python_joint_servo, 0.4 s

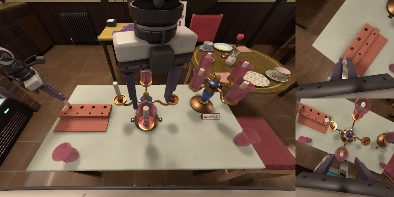R joints 120 17 -88 106 -61 92 75, 333 -10 324, 1 0 -100, 26 -96 0, 82. L joints 92 68 -100 76 -79 72 -39, 521 464 117, 15 -15 -98, -71 -71 0, 16. Torso joints 347. Base. Head 0 50. Camera 147 1 552, 64 0 -77, 0 -100 0
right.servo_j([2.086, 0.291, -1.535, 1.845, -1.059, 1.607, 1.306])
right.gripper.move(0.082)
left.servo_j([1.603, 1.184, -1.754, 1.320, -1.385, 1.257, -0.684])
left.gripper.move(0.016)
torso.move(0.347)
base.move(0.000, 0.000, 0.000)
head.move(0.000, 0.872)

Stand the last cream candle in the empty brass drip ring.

right.servo_j([2.083, 0.570, -1.530, 2.057, -1.084, 1.637, 1.246])
right.gripper.move(0.087)
left.servo_j([1.717, 1.181, -1.702, 1.513, -1.420, 1.388, -0.464])
left.gripper.move(0.000)
